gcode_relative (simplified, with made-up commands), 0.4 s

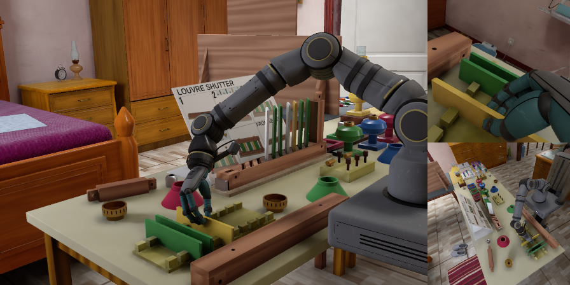R 424 281 50, -41 3 -91, 7 100 0, 8, tips 13 28 104, 20 49 105, 5 49 105. Base. Camera -262 1008 479, 64 -72 -25, -75 -66 -3

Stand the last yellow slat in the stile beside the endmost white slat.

G91 G1 X0.0 Y0.0 Z0.0 A0.0 B0.0 C0.0 S0.0
M100 (thumb) 0.1 -0.1 0.1
M100 (index) 0.2 -3.6 -0.2
M100 (middle) 0.1 -0.8 -0.1
